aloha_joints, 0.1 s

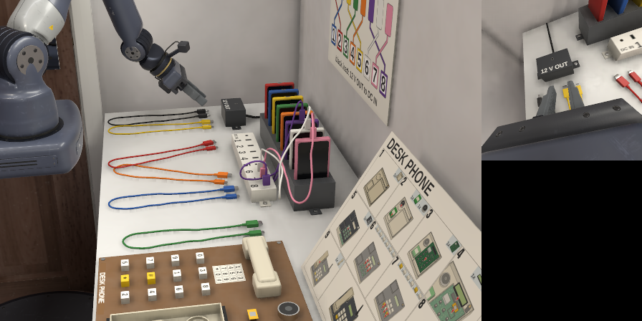R joints -39 47 111 61 -31 -26, 484 214 874, 71 -1 -70, -2 -100 -1, 26. Torso joints 532. Base. Camera 312 -1496 1535, 14 88 -44, 99 -17 -1
[-0.682, 0.824, 1.945, 1.067, -0.549, -0.451, 0.23, 0.532, 0.000, 0.000, 0.000]

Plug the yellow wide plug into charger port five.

[-0.680, 0.854, 1.942, 1.028, -0.562, -0.408, 0.23, 0.532, 0.000, 0.000, 0.000]
